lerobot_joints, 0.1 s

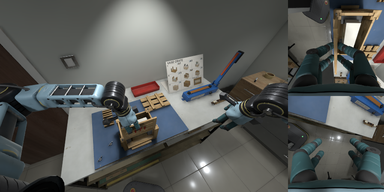R joints 81 84 -77 133 -107 83 -87, 433 -313 311, 37 -7 -93, 67 -67 32, 67, tips 18 -42 131, 19 41 131, -19 42 131, -19 -41 131. L joints 85 52 -88 133 -97 78 111, 356 93 266, 8 -20 -98, 87 49 -3, 1, tips 18 8 130, 19 -9 131, -19 -9 130, -19 8 130. Torso joints 891. Base. Camera 133 10 712, 68 10 -72, 14 -99 0
{"right_j1.pos": 80.9, "right_j2.pos": 83.7, "right_j3.pos": -77.0, "right_j4.pos": 132.7, "right_j5.pos": -107.4, "right_j6.pos": 82.7, "right_j7.pos": -87.3, "right_grip.pos": 60, "right_thumb_x.pos": 18.3, "right_thumb_y.pos": -41.9, "right_thumb_z.pos": 131.0, "right_index_x.pos": 18.6, "right_index_y.pos": 41.4, "right_index_z.pos": 130.9, "right_middle_x.pos": -18.6, "right_middle_y.pos": 41.8, "right_middle_z.pos": 130.9, "right_ring_x.pos": -18.6, "right_ring_y.pos": -41.4, "right_ring_z.pos": 131.1, "left_j1.pos": 84.7, "left_j2.pos": 51.5, "left_j3.pos": -88.5, "left_j4.pos": 132.8, "left_j5.pos": -97.0, "left_j6.pos": 78.5, "left_j7.pos": 111.2, "left_grip.pos": 1, "left_thumb_x.pos": 18.3, "left_thumb_y.pos": 8.1, "left_thumb_z.pos": 129.9, "left_index_x.pos": 18.6, "left_index_y.pos": -9.2, "left_index_z.pos": 130.8, "left_middle_x.pos": -18.6, "left_middle_y.pos": -9.3, "left_middle_z.pos": 130.3, "left_ring_x.pos": -18.6, "left_ring_y.pos": 8.2, "left_ring_z.pos": 129.9, "t1.pos": 891.0, "forward.pos": 0.0, "left.pos": 0.0, "turn_left.pos": 0.0}

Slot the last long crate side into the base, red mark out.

{"right_j1.pos": 80.9, "right_j2.pos": 83.7, "right_j3.pos": -77.0, "right_j4.pos": 132.8, "right_j5.pos": -107.4, "right_j6.pos": 82.7, "right_j7.pos": -87.3, "right_grip.pos": 60, "right_thumb_x.pos": 18.3, "right_thumb_y.pos": -41.7, "right_thumb_z.pos": 131.0, "right_index_x.pos": 18.6, "right_index_y.pos": 42.2, "right_index_z.pos": 130.9, "right_middle_x.pos": -18.6, "right_middle_y.pos": 42.7, "right_middle_z.pos": 130.9, "right_ring_x.pos": -18.6, "right_ring_y.pos": -42.2, "right_ring_z.pos": 131.0, "left_j1.pos": 84.1, "left_j2.pos": 51.5, "left_j3.pos": -89.0, "left_j4.pos": 132.7, "left_j5.pos": -97.9, "left_j6.pos": 78.0, "left_j7.pos": 111.2, "left_grip.pos": 0, "left_thumb_x.pos": 18.3, "left_thumb_y.pos": -14.0, "left_thumb_z.pos": 116.8, "left_index_x.pos": 18.6, "left_index_y.pos": 26.7, "left_index_z.pos": 103.8, "left_middle_x.pos": -18.6, "left_middle_y.pos": 24.7, "left_middle_z.pos": 105.8, "left_ring_x.pos": -18.6, "left_ring_y.pos": -23.3, "left_ring_z.pos": 107.4, "t1.pos": 891.0, "forward.pos": 0.0, "left.pos": 0.0, "turn_left.pos": 0.0}
